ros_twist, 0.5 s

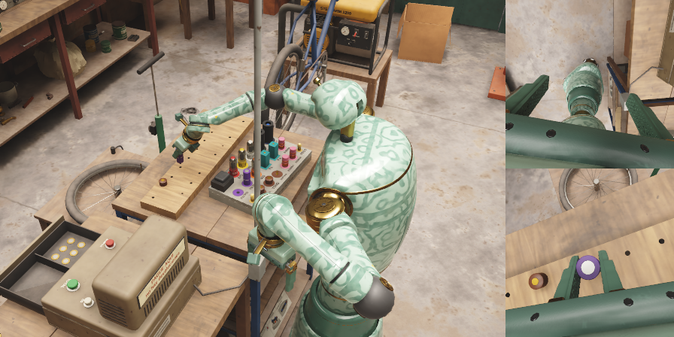R 706 -181 105, 53 -13 -84, -26 -97 -1, 26. L 153 452 334, 0 -1 -100, 90 -43 0, 110. Base. Camera -83 1302 1390, 24 -73 -64, -95 -31 0

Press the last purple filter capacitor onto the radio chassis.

right_twist: {linear: {x: -0.172, y: 0.054, z: 0.095}, angular: {x: -0.01, y: 0.00, z: -0.26}}
right_gripper: {position: 0.000}
left_twist: {linear: {x: 0.000, y: 0.000, z: 0.000}, angular: {x: 0.00, y: 0.00, z: 0.00}}
left_gripper: {position: 0.110}
cmd_vel: {linear: {x: 0.000, y: 0.000}, angular: {z: 0.000}}
